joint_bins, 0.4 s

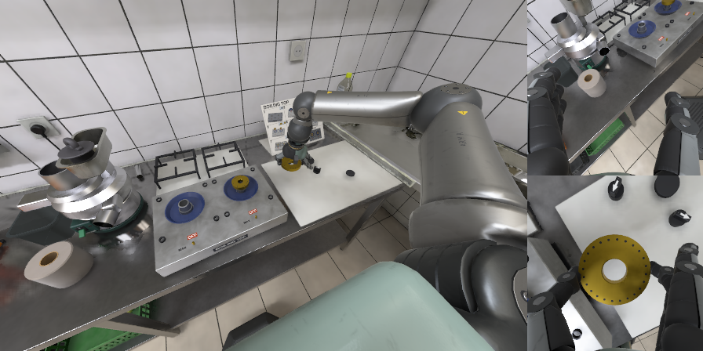R joints 107 54 -113 100 -72 -13 -111, 608 -375 970, 33 -18 -93, -42 -91 3, 80, tips 0 -50 145, 23 85 143, 0 47 147, -23 83 144. L joints 104 143 -75 129 -64 45 134, 280 477 1160, 73 -46 -51, -65 -70 -30, 126, tips 0 76 145, 23 -74 147, 0 -74 147, -23 -74 147. Torso joints 743. Base. Head -24 45. Camera 127 -33 1472, 65 -28 -71, -40 -92 0

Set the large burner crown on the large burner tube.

131 104 138 146 127 133 128 132 128 128 128 128 128 128 128 128 128 128 128 128 128 128 127 128 128 128 127 255 128 128 128 128 128 128 128 128 128 128 128 128 129 128 128 128 128 128
